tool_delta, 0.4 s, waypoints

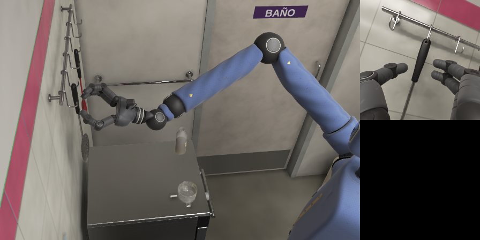R -272 862 993, -92 -36 -14, -4 -25 97, 55, tips 0 -40 165, 15 38 166, -15 38 166. Camera 1473, 4 68 73, 100 -6 0

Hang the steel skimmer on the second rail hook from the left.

R508503436500500500501t500499500i500500500m500501500
